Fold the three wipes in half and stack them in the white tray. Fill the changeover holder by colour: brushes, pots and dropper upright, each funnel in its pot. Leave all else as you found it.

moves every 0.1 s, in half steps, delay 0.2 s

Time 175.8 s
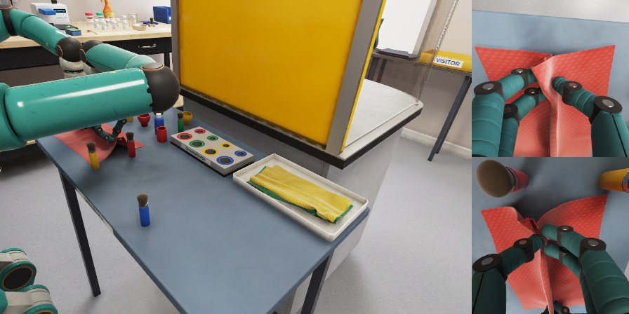C531 R418604448500600500431500427000t500484644i512498646m488499644e470548393 L386609479500600500569500572001t500511644i512487645m488498646e323540515

R500482500 L500480503500498500500
R498480501 L500478503e495486497
R498480501502500499500e499486498 L501476502e496482495
R500478500 L501476502502500499500
R501472502503500497500 L503472503503500497500
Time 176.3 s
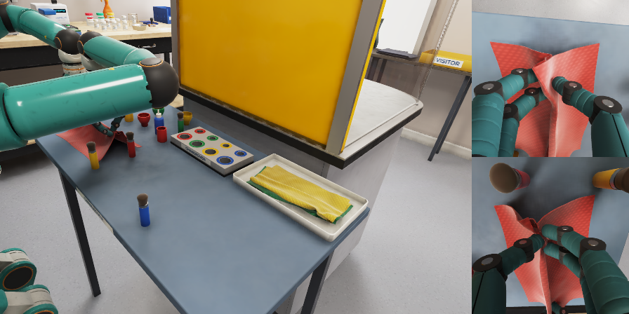C531 R418599448500600500431500427000t500484644i512498646m488499644e469545393 L386603479500600500569500573001t500511644i512487645m488498646e321537514

R500472503 L501472504503500497500
R500472503502500499500 L503470503
R501470502502500499500 L503468503502500499500
R503468503503500497500 L503468503503500497500
R503468503 L501468504
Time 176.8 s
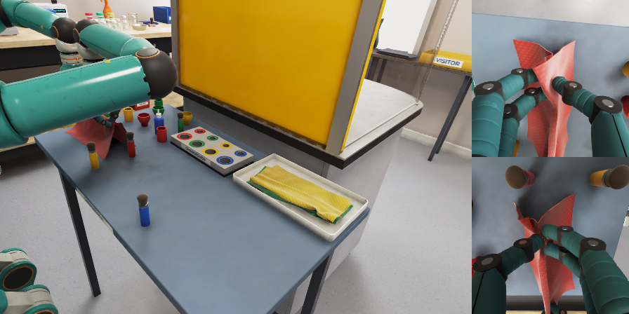C531 R418592448502600502431503427000t500484644i512498646m488499644e469542393 L387596480502600502569497572001t500511644i512487645m488498646e320534513

R503468503502500499500 L502468506502500499500
R501468504503500497500 L504468505502500499500
R503470503 L504468505503500497500
R503470503502500496500 L505470506
R504470505505500496500 L507472505503500497500
